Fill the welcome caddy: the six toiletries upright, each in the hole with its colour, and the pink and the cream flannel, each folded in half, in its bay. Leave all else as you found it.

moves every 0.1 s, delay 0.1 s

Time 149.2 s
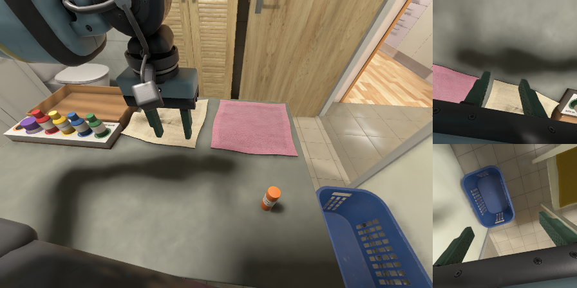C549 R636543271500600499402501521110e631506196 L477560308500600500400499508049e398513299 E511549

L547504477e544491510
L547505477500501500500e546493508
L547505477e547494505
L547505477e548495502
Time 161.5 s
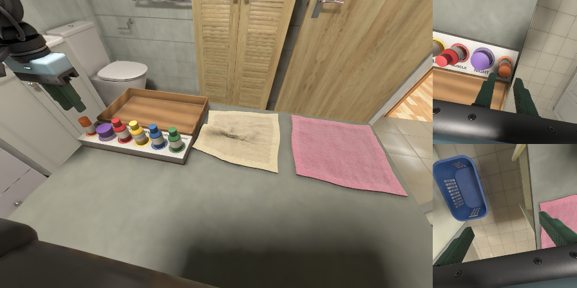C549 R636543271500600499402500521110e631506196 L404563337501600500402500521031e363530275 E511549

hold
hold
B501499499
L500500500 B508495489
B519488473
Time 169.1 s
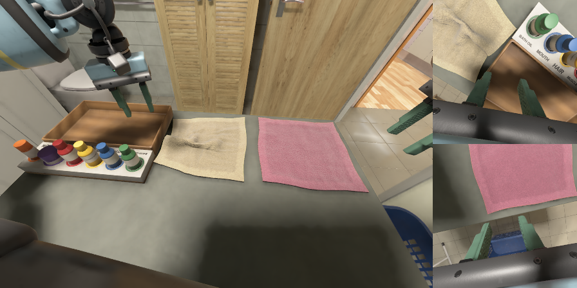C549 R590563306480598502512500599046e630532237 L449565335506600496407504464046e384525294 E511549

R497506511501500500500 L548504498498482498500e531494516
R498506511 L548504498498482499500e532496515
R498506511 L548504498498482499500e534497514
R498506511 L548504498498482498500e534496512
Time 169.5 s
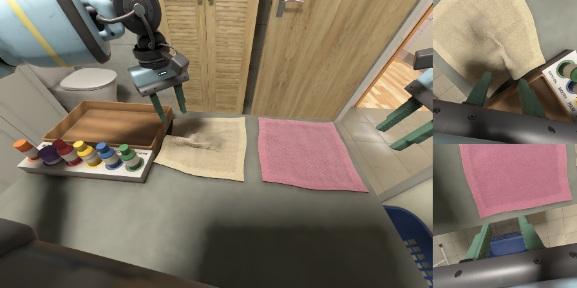C549 R589566311480598503512500599046e628532240 L471568334509599494420504440046e398524302 E511549

R498507510 L547505498498482498500
R497505511 L548504499498483498500
R498506511 L548505498498483498500
R498506511 L548504498498482499500
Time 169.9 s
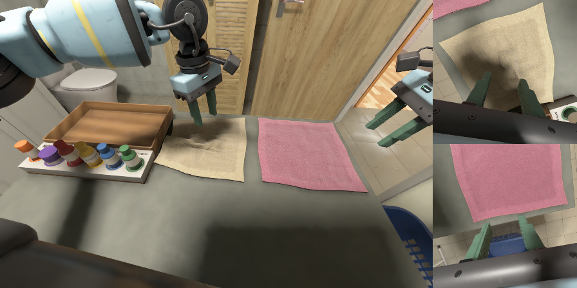C549 R588569316480598503512500599046e626533244 L492570334513599494439504421046e414523307 E511549

R498506511 L548504499499482499500
R498506511 L548504498499482498500
R497506511 L548504498498482498500
R498507510 L546506499498483499500
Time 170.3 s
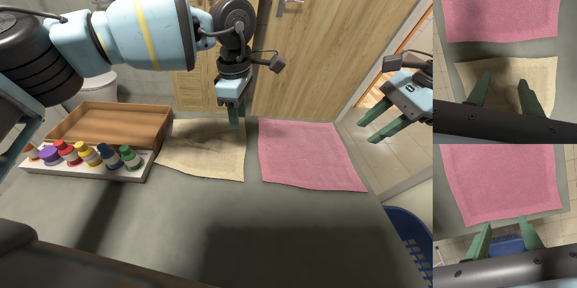C549 R587571321480598503512500599046e623534248 L514572333517598496463502407046e432523308 E511549

R498513509 L541512499499485499500
R499519507 L533518499499488498500e527506496
R499520505e499505502 L519519499499493499500
R499517502 L507516500500497500500
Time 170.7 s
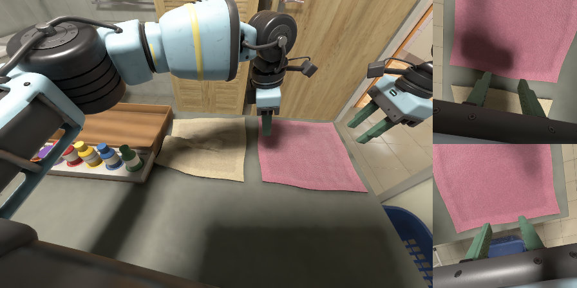C549 R587577324480598503512500599046e621536251 L532577332519598497485500401046e449525307 E511549

R499509500 L502510500
R500504500
hold
hold
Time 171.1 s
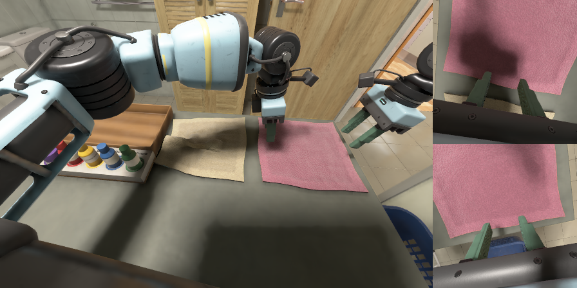C549 R587582325480598503512500599046e622537251 L534581332519598498488500401046e451527307 E511549

R499508497 L496508496
R499516494 L492515493500499499500
R499520494 L492519493
R499520497 L495519495
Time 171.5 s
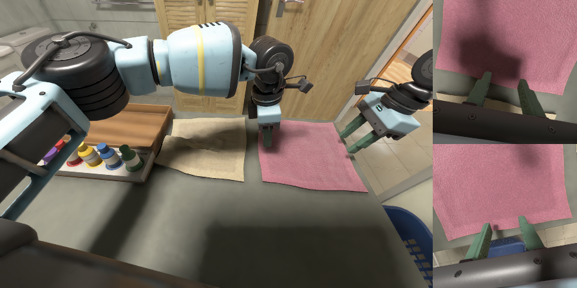C549 R586586323480598503512499599046e622539250 L532586330520598498489500401046e448529307 E511549

R499517499 L498518497
R500514500 L499514499
R500508500 L500508500
hold
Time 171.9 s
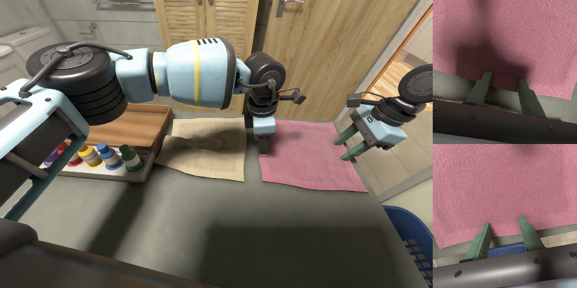C549 R586593323480598503512499599046e623543249 L531591329521598498489500401046e446532308 E511549

R500503500499500500500
hold
R500503500
R500505500
R500506500500500500490 L500506500500500501490
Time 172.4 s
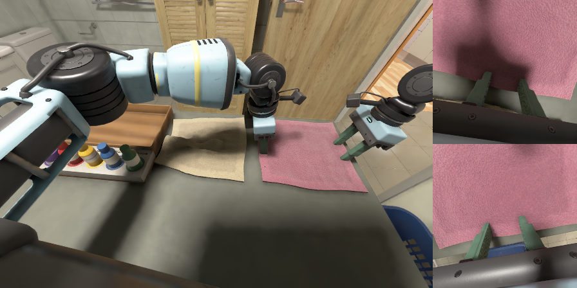C549 R586593323480598503512500599046e623543249 L531592329521598498489501401046e446532309 E511549

R500506500500500500490 L500506500499500501490
R501507500499500500490 L500506500499500500490
R501506501499500500490 L500506501499500500490
R501506501500500500490 L500506500499500501490
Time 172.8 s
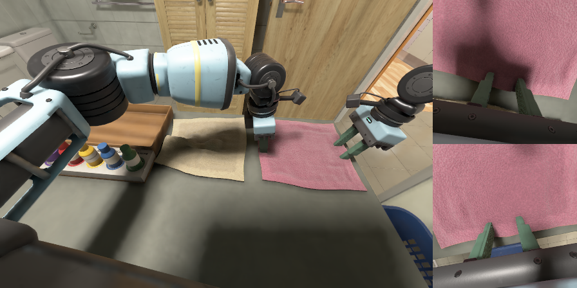C549 R586593323480598502511500599032e623543249 L531592329521598498489501401038e446532309 E511549

R501506501500500500490 L500506500500500501490
R501506501500500500490 L500506500500500500490
R501506501500500500490 L500506500499500500490
R500506500500500500490 L499506500499500501490
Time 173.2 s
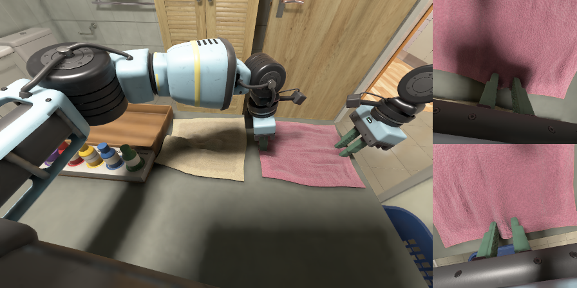C549 R586593323480598503511500599022e623543249 L531592329521598499489501401022e446532309 E511549

R501506500499500500490 L499506500499500501490
R501506501499500500493 L500507500499501501492
R501506501500500500493 L500507500499501501492
L499507499499500501495
